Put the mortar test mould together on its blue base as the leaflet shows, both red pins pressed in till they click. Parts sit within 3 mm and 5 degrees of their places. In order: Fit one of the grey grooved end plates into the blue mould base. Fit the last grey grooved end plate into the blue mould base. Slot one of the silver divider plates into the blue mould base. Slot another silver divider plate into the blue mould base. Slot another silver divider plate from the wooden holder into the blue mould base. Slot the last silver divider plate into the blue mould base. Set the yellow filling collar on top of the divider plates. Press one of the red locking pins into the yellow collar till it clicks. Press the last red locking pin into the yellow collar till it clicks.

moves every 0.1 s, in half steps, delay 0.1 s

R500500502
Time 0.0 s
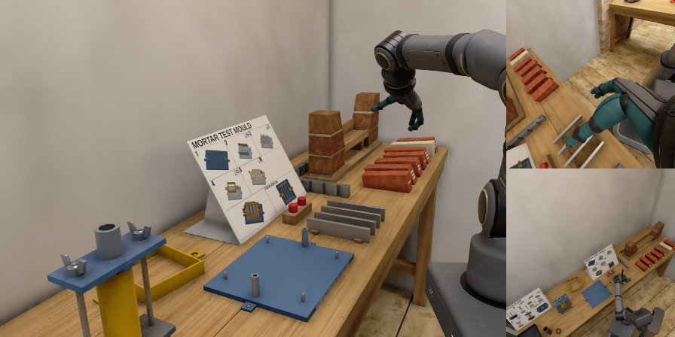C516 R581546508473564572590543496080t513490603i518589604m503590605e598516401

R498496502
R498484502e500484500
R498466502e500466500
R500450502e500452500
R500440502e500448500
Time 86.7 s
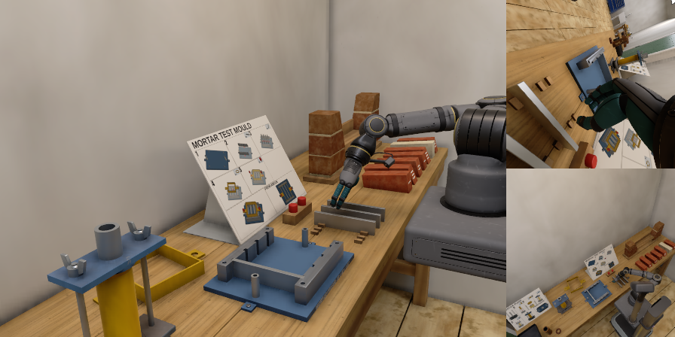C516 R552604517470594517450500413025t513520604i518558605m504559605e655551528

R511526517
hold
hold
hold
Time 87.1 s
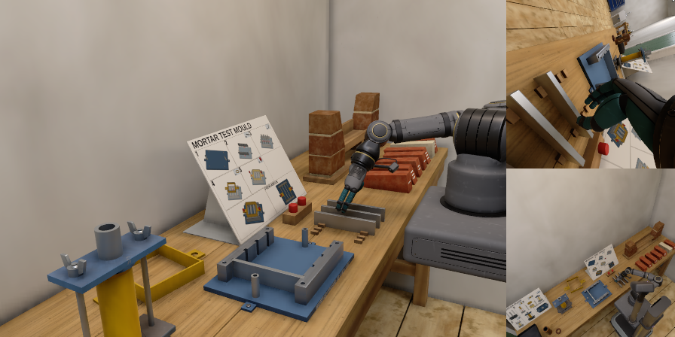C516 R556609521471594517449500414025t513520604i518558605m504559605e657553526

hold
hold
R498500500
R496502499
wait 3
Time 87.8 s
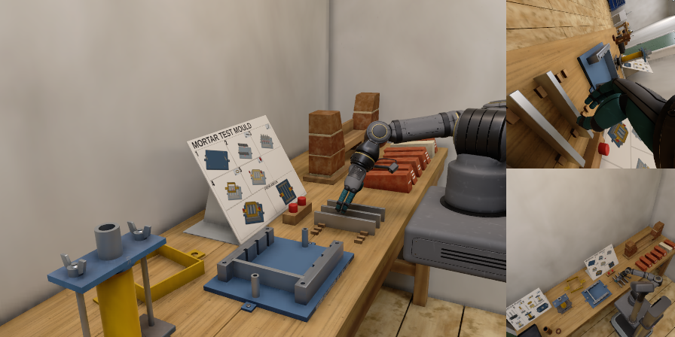C516 R556609521471594517449500414025t513520604i518558605m504559605e657553526

R500514500i500501500
R500528500i500500501m500499500
R498538500e500520500
R498540502i500499500
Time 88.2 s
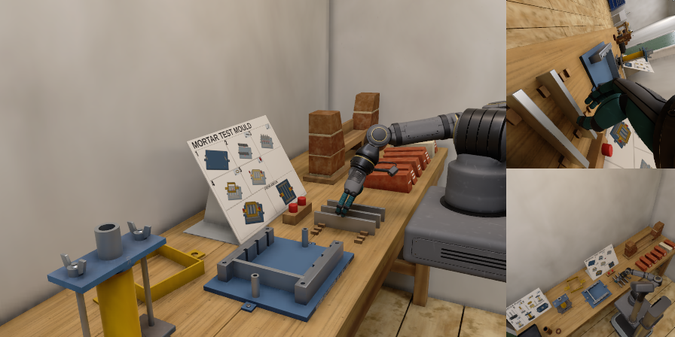C516 R556612521471594517449500414026t513520604i518559605m504559605e656554526

R498536500
R500530500
R500518500
R500508502
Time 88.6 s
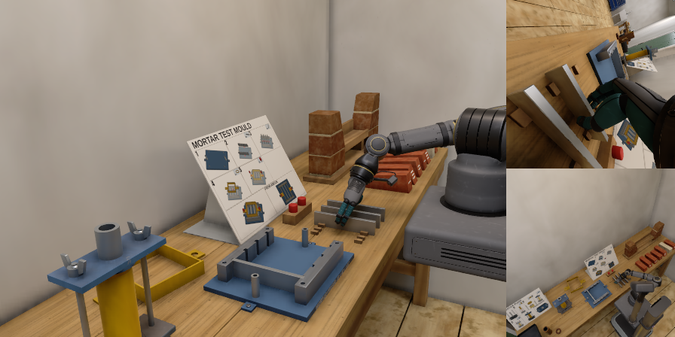C516 R556618521471594517449500414025t513520604i518558605m504558605e656557527

hold
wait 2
Rt500507501i501495501m499495501
Rt501514497i501490497m500491496
Rt502519494m500491497
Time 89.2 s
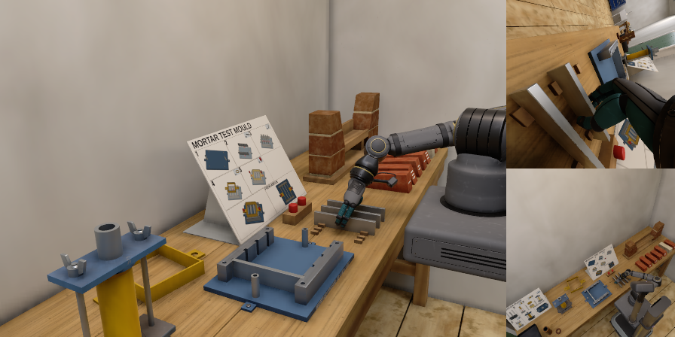C516 R556619521471594517449500414023t513521604i518557605m504557606e656557527

Rt503519493i500490497m501491496
Rt503518491i499491496m500491495
Rt503517491m500491495
hold
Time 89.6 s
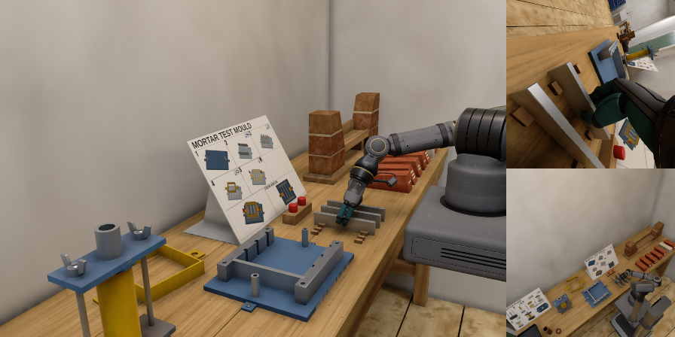C516 R556619521471594517449500414005t514532602i519550604m504550603e656557527

Rt502518491m501493496
Ri499492497
hold
hold
R500480500
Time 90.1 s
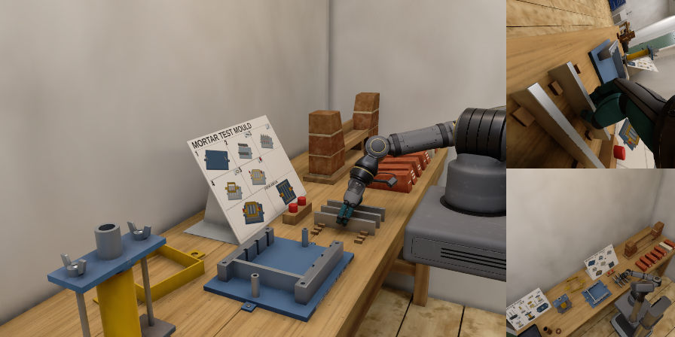C516 R556619521471594517449500414005t514532602i519550603m505550602e656558527

R500460498
R498440498
R495428495e504478499
R482420478500498500500
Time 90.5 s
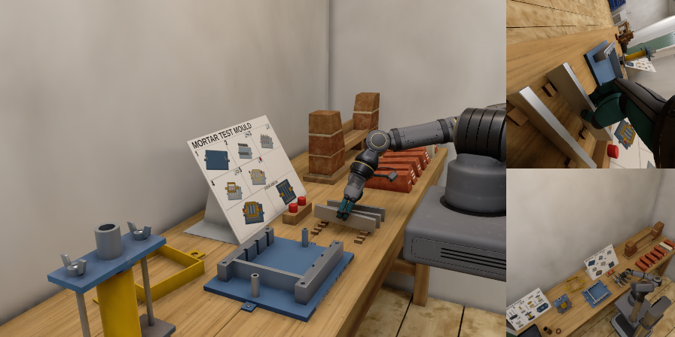C516 R556614521471594517449500414005t514533602i519550603m505550602e656555526

R464416458
R445430433498496502500
R432448416498494502500
R424468406498492502500e412472541
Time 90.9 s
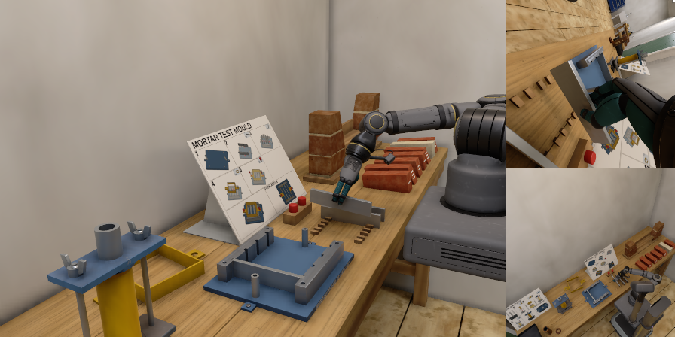C516 R550600514471594517450500413004t515533601i519550603m505550602e652549529

R420478403e396474537
R421486401498494502500
R421490401498494502500
R419496401498494502500
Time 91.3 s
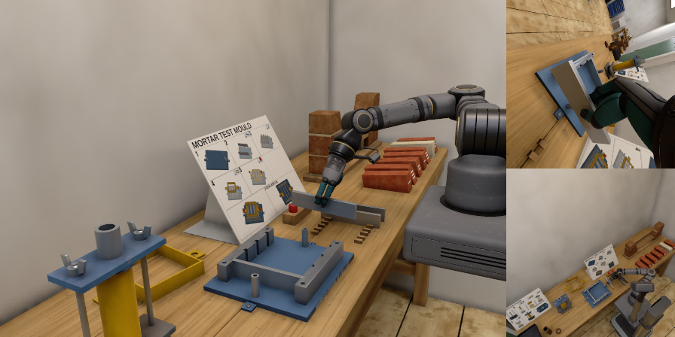C516 R536596497470594515454499411004t515533601i519550604m505550602e634543536

R419498401498494502500e369474499
R419502401498494502500e370482489
R421506401498494502500e376488480
R424514406498494502500e382494471
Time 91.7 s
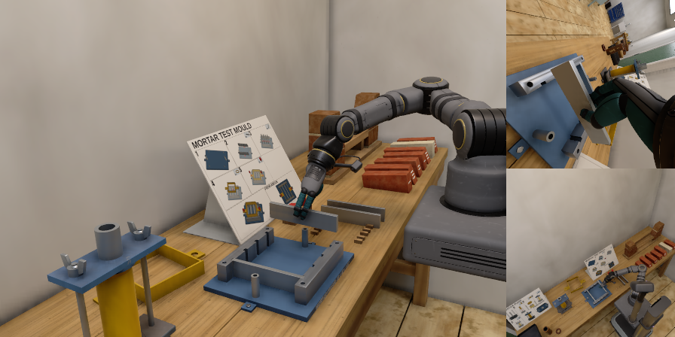C516 R521596479470594513457498410004t515533601i519550604m505550602e611538537

R432524416500494502500e393506465
R451532441500496502500e422512471
R471534465500496502500e451512479
R487522485e477510491
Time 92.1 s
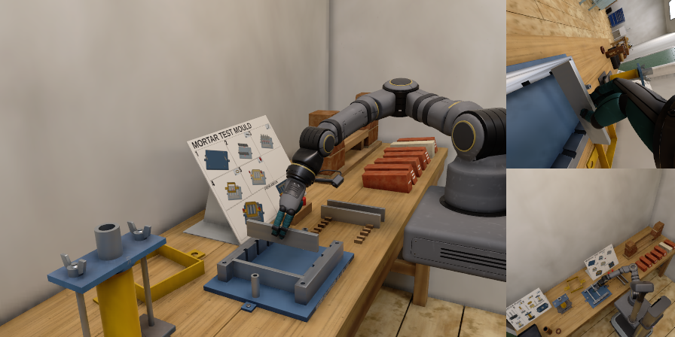C516 R509600464469595511461498408004t515533601i519551604m505550602e591538531

R497510497
hold
hold
hold
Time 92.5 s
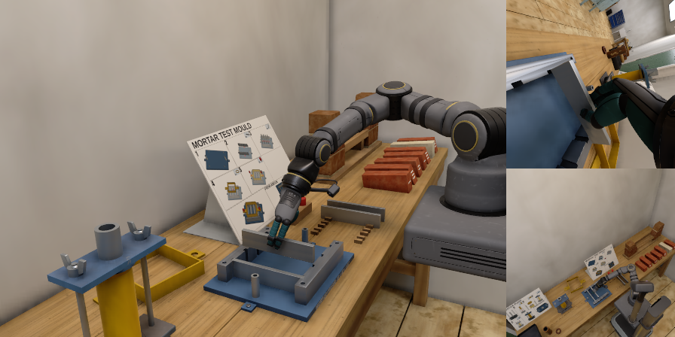C516 R507603462469594510462497408004t515533601i519551604m505550602e588540530

hold
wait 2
R503494503
hold
hold
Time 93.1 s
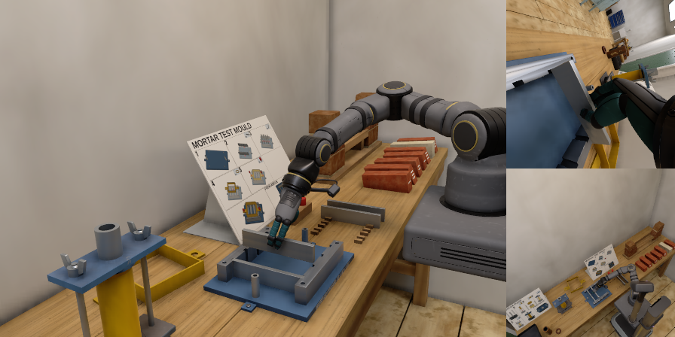C516 R507603462468594510462497408004t515533601i519551604m505550602e588540530

hold
R500502500493502496500
R500506500485502493500
R502508500487502493500
R502506502493502496500
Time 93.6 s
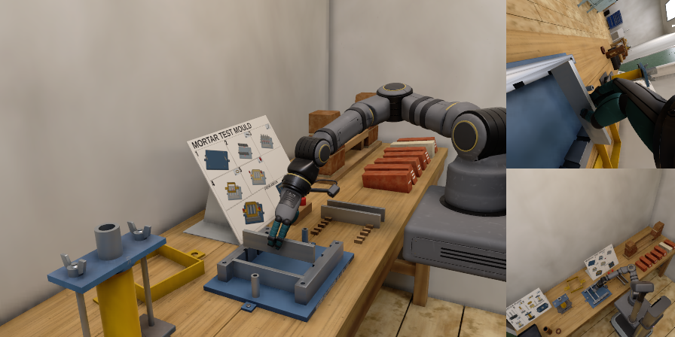C516 R507604462470595507461495408004t515533601i519551604m505550602e589542531

R502502500
R500500500
R502498500
R502498502
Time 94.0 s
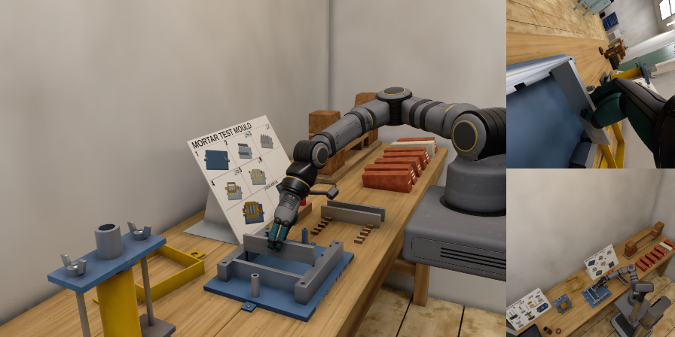C516 R507606462472596504460492409004t515533601i519551604m505550602e589544531

R501498504
R499500504
hold
R498500500
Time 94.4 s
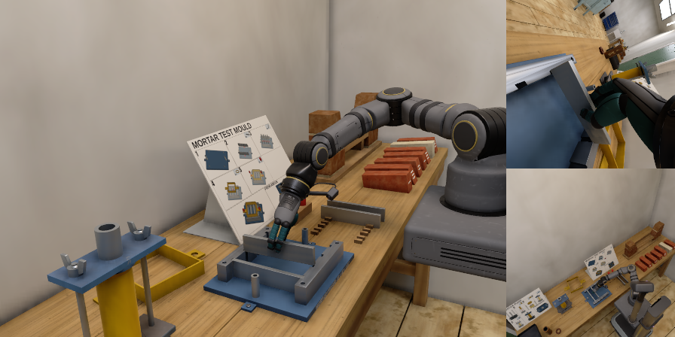C516 R507606462472596504460492409004t515533601i519551604m505550602e589544531

R498500500
R498500498
hold
R500498500
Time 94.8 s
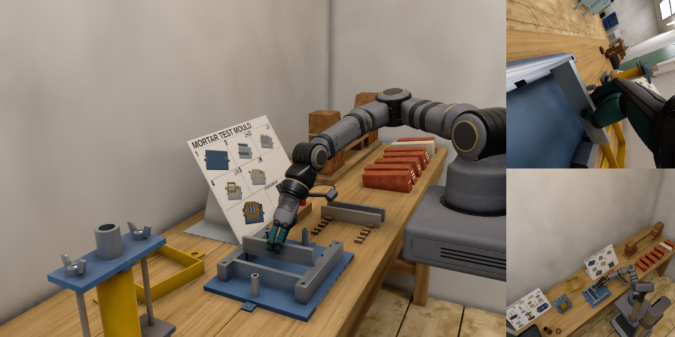C516 R507607462472596504460492409004t515533601i519551604m505550602e589544531

R502498502
R503498505
R503498505
R503500503
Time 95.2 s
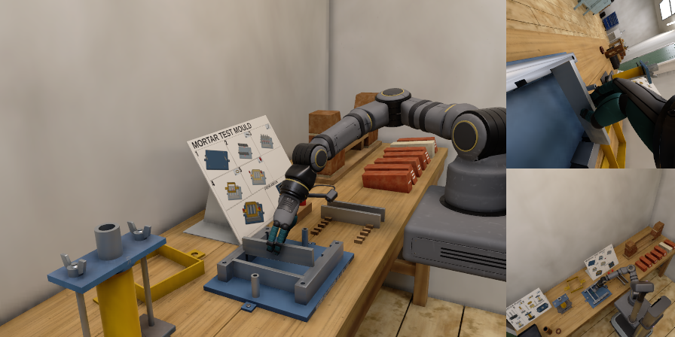C516 R507607462472596504460492409004t515533601i519551604m505550602e589544531

R502500500
R502500498
hold
hold
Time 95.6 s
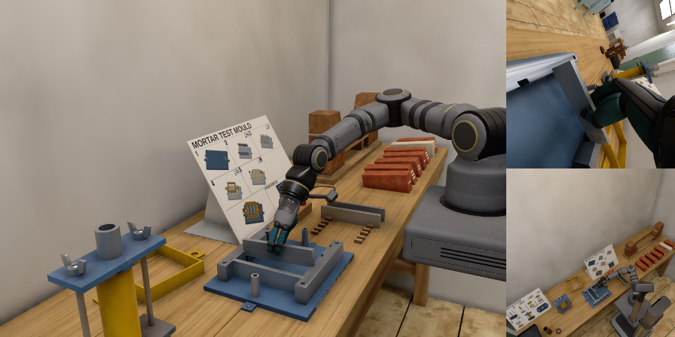C516 R507608462472596504460492409004t515533601i519551604m505550602e589545531

hold
R502502498503500507500
R505506497506500511500
R505512497506500511500
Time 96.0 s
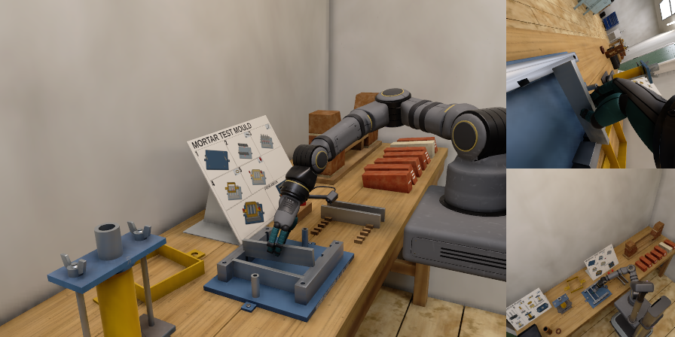C516 R507608462471596505460492409004t515533601i519551604m505550602e589544531

R505516497505500507500
R504522499
R504528499
R504532501
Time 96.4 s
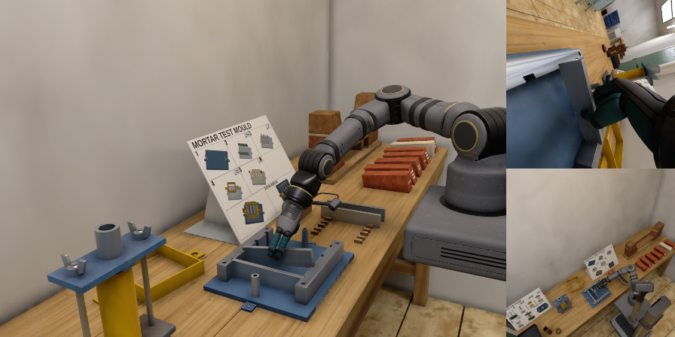C516 R507611462466594507460493408004t514533601i519550603m505550602e588542531

R502534500e494524499
R500524500e496518499
hold
R500502500
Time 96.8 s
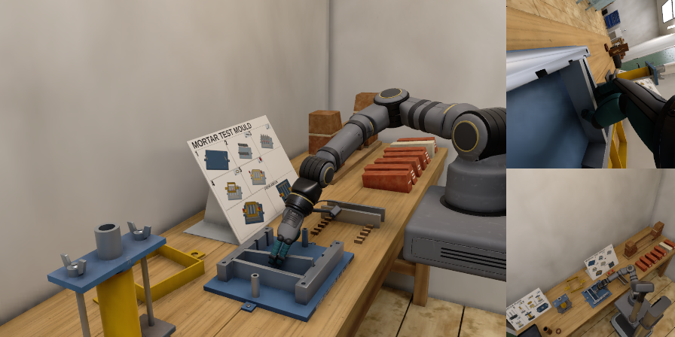C516 R508616462466594508460493408004t514533601i519551604m505550602e587545531

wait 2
R500498502t501509496i500495498m500496498
Rt499500500i499500500m500499500
Rt500499500i500501500m500501500
R500494500t500499500i500502500m500502500
R502480500t500499500i500502500m500502500
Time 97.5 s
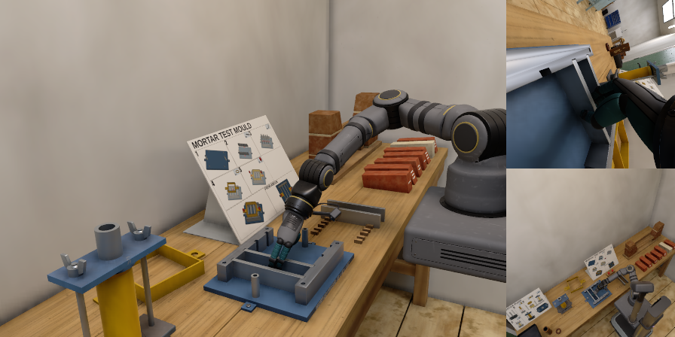C516 R507617462466594508460493408007t514531602i518552604m505551602e587546531

R502460502t500498500i500503500m500503500
R505444507t500498500i500501500m500502500
R511438515t500497500m500499500
R531444539500502500500t499494502i500501501m499502502e557478522
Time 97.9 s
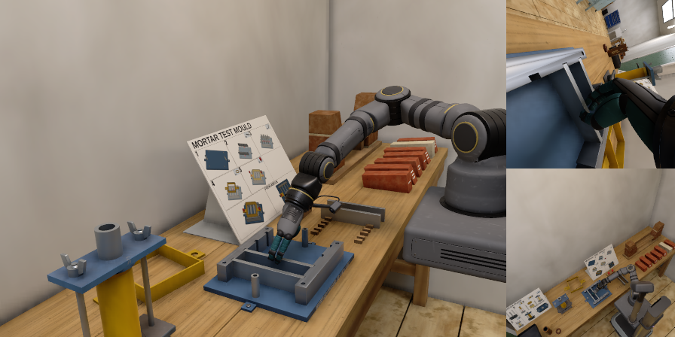C516 R508611462466594508460493408012t514530602i519555604m505554602e589542531

R551456566502504498500t499493502i499503501m499503502e587484533
R565470587502504498500t499494502m499504502e606494533
R572480593502504498500t499496501m499503501e615504526
R574488595502504498500i500502501e623514520
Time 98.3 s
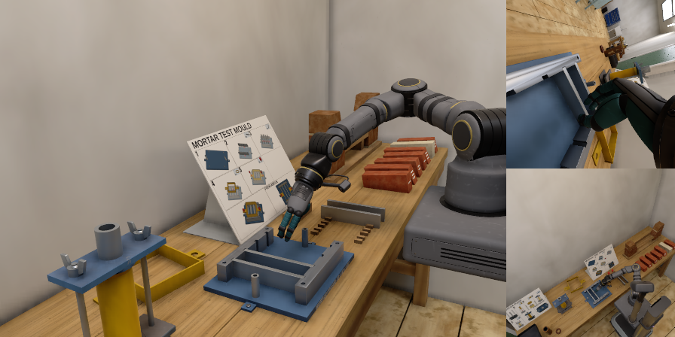C516 R515602472466594509459494409020t513523604i518557605m504556604e602539535

R576494596502506498500e625522510
R575496598t500499500i500501500
R575498598501504496500m500501501
R573500597503504497500
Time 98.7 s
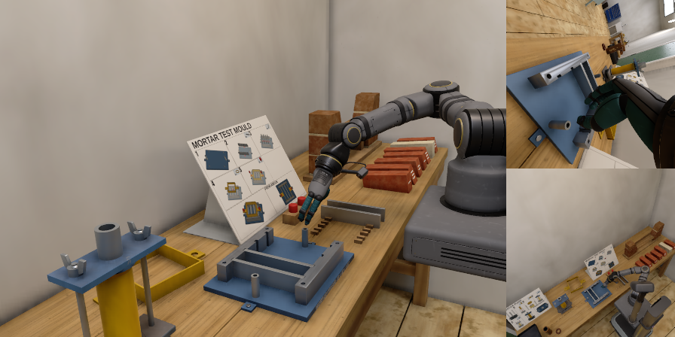C516 R529600489467594512456496410024t513521604i518558606m503558605e625542538

R573502597503506497500e602526473
R573504597e595530467
R573506597503504497500e588528463
R573508597503504497500
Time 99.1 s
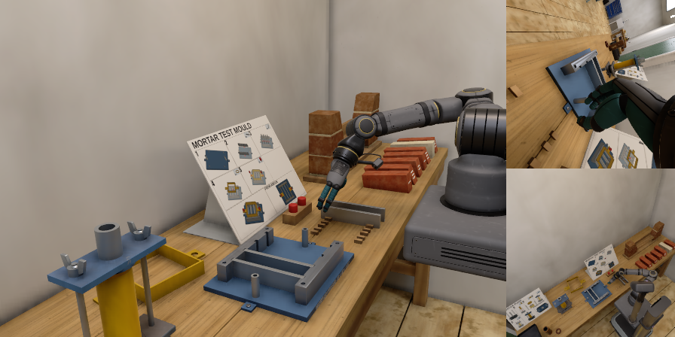C516 R543600507468594514453497412025t513521604i518558605m503559605e644547533

R573512597503506497500
R568520592502506498500
R562530583502506498500
R544536561
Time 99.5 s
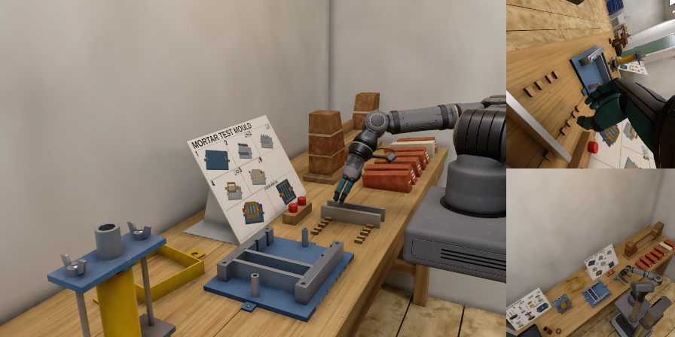C516 R556602524469594516451499413025t513521604i518558605m503559606e657551526

R525536536e515520489
R511526517
hold
hold
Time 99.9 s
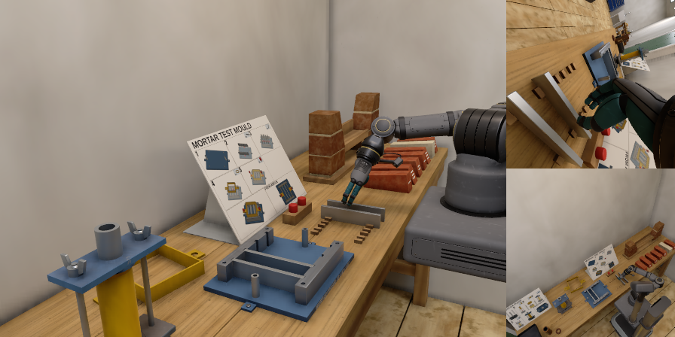C516 R562608532470594517449499414025t513521604i518558605m503559606e660554523

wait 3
R498500500
R496500499
hold
hold
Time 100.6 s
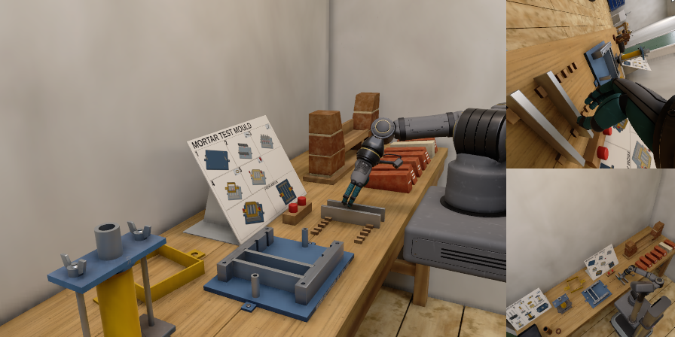C516 R562609532470594517449500414025t513521604i518558605m503559606e660554523

hold
R500514500
R500528500
R500540500
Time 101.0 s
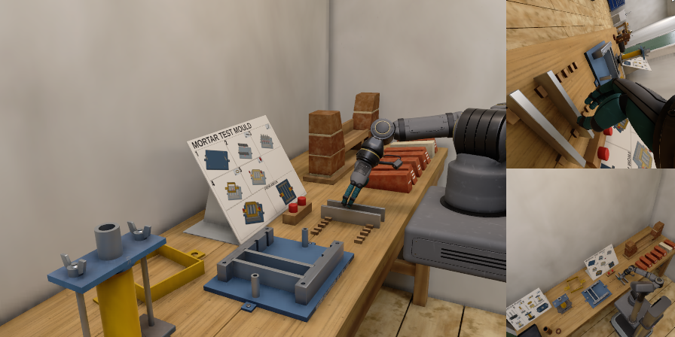C516 R562610532470594517449500414025t513521604i518558605m503559606e660554524

R498540500
R498536500
R498530500
R500518500
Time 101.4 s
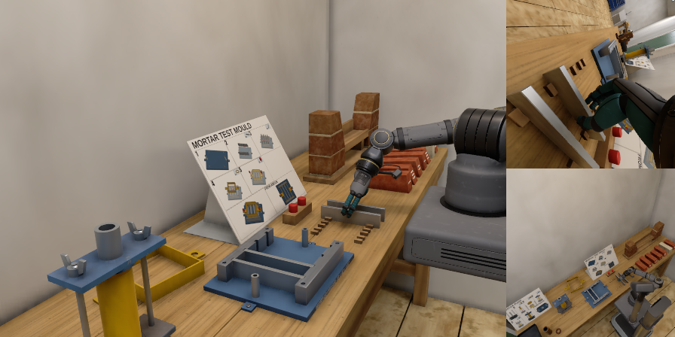C516 R562617532470594517449500414025t513521604i518558605m503559606e659557524

R500508500
hold
hold
Rt501505501i500496501m500494500
Rt501510500i500490498m500491497
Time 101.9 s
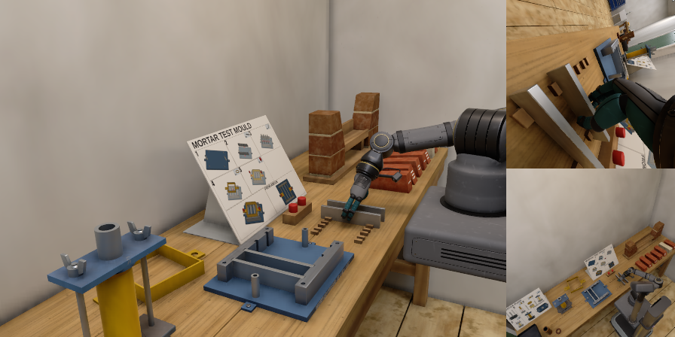C516 R562619532470594517449500414025t513521604i518558605m503558606e659558524

Rt503518494i501490497m500491496
Rt503519493i501490497m501491496
Rt503518492i500491496m501491495
Rt502518491
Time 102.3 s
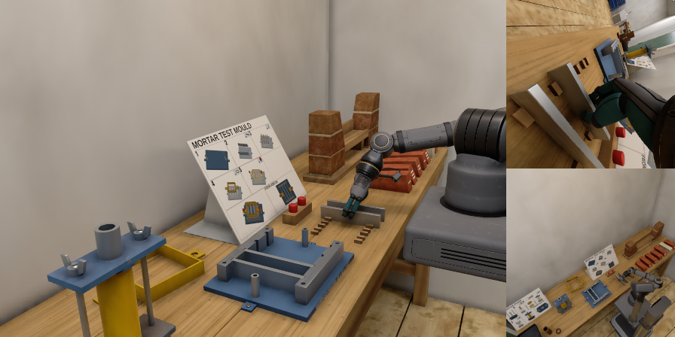C516 R562619532470594517449500414005t514532602i519550604m504550603e659558524

Ri499491496
Rt501518491
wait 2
R500480500
R500460500e505488497
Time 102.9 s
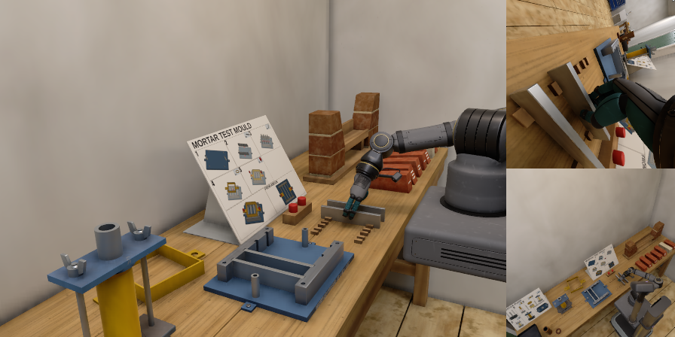C516 R562619532470594517449500414005t515532602i520549603m504550602e659558524

R498442500e502482498
R495430495e500478500
R480420477e492470507
R464416456498498500500
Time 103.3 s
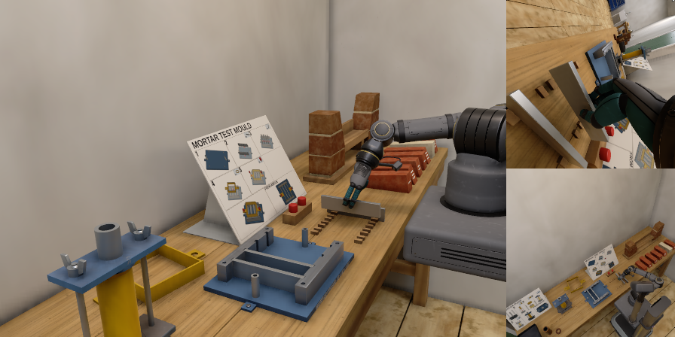C516 R561609531471594517449500414005t515532602i520549603m504549602e660555524

R445430433498496500500
R432448416496494501500
R424468406496492501500e436480540
R421478401496494501500
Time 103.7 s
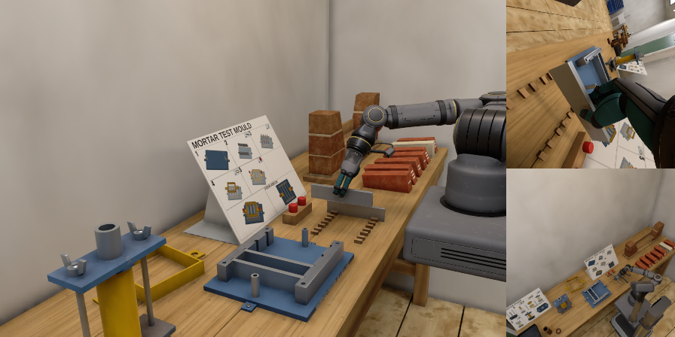C516 R551597519470594515451499413004t515532602i520550603m504549602e655548528

R419488401496494501500
R419492401496494501500
R419496401496494501500
R421498401496494501500e386476519
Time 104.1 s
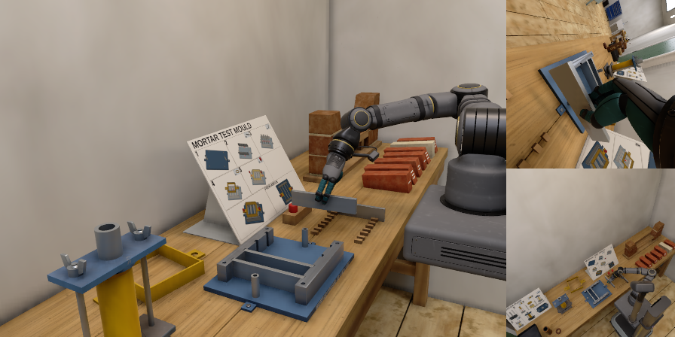C516 R537596501470595512455497411004t515532602i520550603m504549602e639543535

R421502401496494501500e383486512
R421506401495494503500e379488501
R424514406495494503500e379490491
R430522416496496501500e391496485
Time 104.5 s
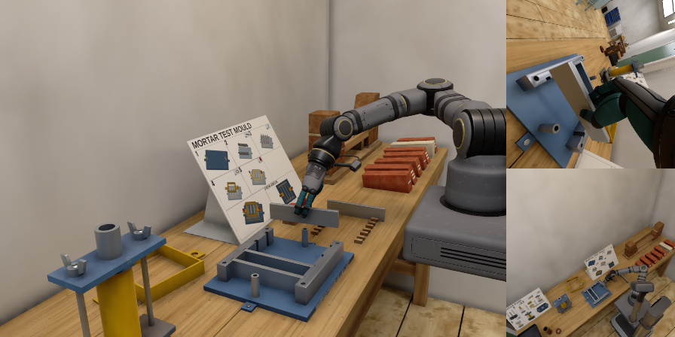C516 R522597483470595508458495409004t515532602i520550603m504549602e617540538

R449530440498496502500e417504484
R471534465498498502500
R489524485
hold
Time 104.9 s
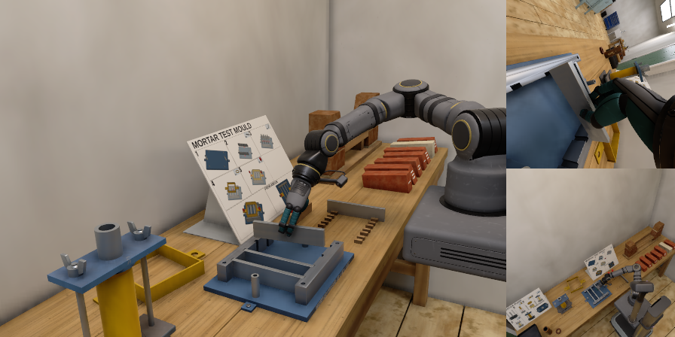C516 R514603473469595506460493408004t515532602i520550603m504549602e601540535

R500500500
hold
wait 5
R502494500
hold
